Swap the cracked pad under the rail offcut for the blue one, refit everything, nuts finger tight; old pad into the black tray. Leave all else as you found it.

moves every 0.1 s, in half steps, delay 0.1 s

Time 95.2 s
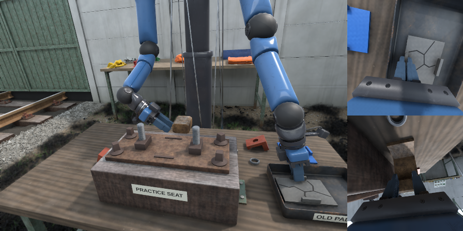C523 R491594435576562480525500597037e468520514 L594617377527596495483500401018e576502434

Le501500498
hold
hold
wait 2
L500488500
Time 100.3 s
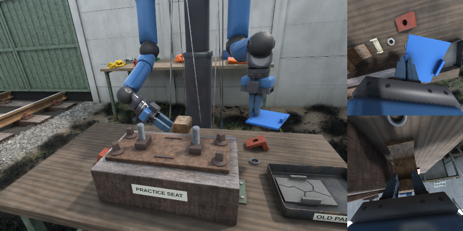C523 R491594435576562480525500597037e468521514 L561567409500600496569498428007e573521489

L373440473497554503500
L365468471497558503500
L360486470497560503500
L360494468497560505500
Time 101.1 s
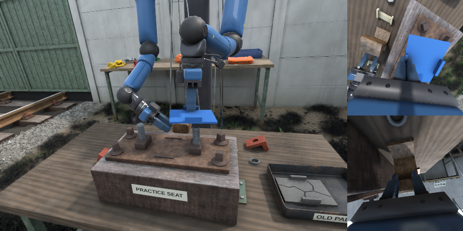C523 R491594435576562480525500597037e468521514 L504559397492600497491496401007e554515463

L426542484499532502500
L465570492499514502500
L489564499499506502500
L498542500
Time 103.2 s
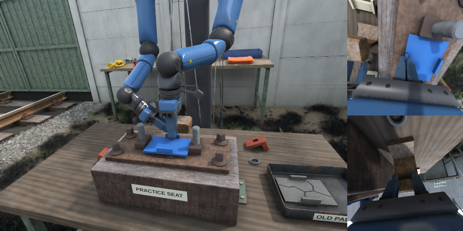C523 R491594435576562480525500597037e468521514 L494581394498600494475493403007e547511458

L500500502510500498500
L500500500508500498500
L500502498504500499500
hold
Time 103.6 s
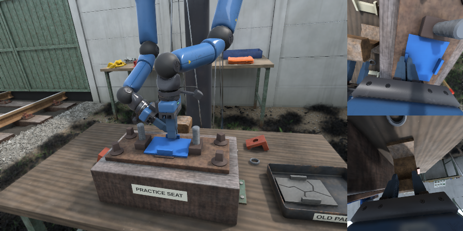C523 R491594435576562480525500597037e468521514 L494581394500600499475499403007e545510455

hold
hold
L500502500500500500521
R500500500
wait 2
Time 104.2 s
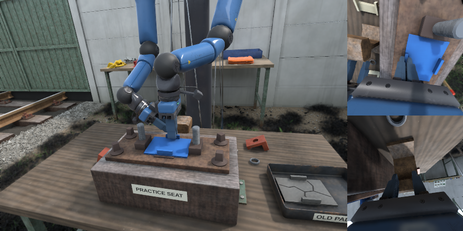C523 R491594435576562480525500597037e468521514 L494581394500600500475500403008e545509455

hold
hold
hold
hold
L500488502
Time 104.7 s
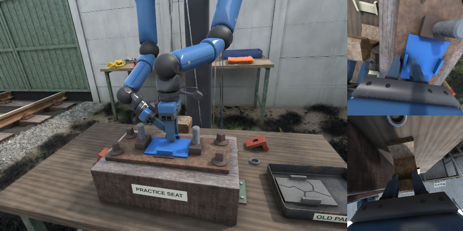C523 R491594435576562480525500597037e468521514 L494581394500600499475499403028e545509455

L500478502500500500508
L503468505501500504500
L508464515503500512500
L524476539507500529500
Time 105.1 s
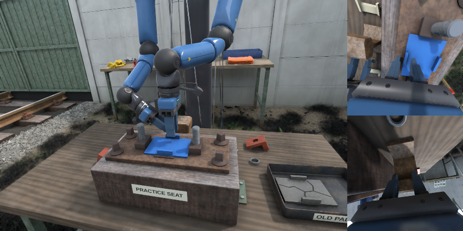C523 R491594435576562480525500597037e468521514 L495576395498600500475499403036e548511458

L544492565512500548500
L557502585518500562500
L561510594520500569500
L559532592517500568500
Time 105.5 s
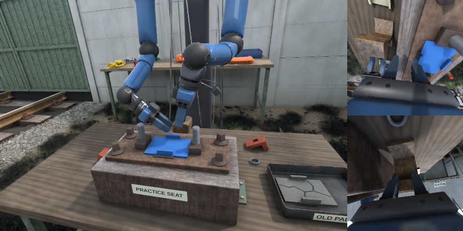C523 R491594435576562480525500597037e468521514 L506575412455589512475500403036e567520477

L552556584516500562500
L540574566512500548500
L528580546509498535500
L517560525505500519500
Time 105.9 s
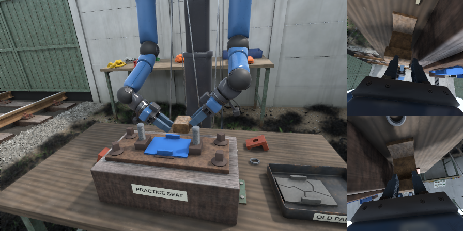C523 R491594435576562480525500597037e468521514 L515589427426564519476500403036e573521489

L508534508
L502514501500500500500
L500504502
L500500500
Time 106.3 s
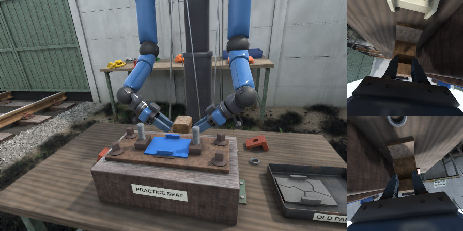C523 R491594435576562480525500597037e468521514 L516594428423561519476500403036e572521487

hold
L500500500
hold
hold
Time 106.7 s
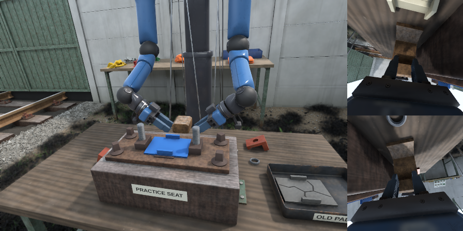C523 R491594435576562480525500597037e468521514 L516594428424562519476500403036e572521487

R504504499 L496504501
R510508498 L491510504
R519516495 L481516507500502500500
R529522493 L471522507
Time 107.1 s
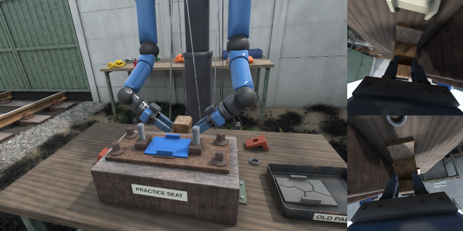C523 R493596434576562481525500597037e467521513 L514596429424562520475500403036e572521486

R531524492 L467526506
R529524493 L469526508
R521518495 L479518505
R514508497 L488510503
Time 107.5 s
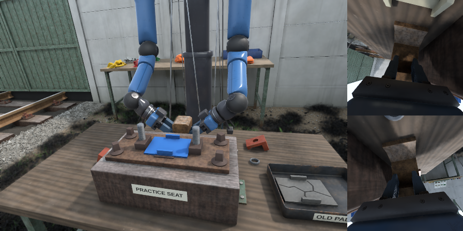C523 R499601433576562481525500597037e467520510 L508601431424562520475500403036e571520483

R506502499
R504502499 L495502503
hold
hold
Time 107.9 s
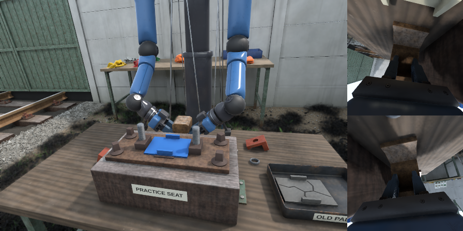C523 R500602433576562480525500597037e467520509 L508602431424562520475500403036e571520482

R504490499 L494490501
R504476499 L495476503
R504448501 L495448503
R503410497 L494412501
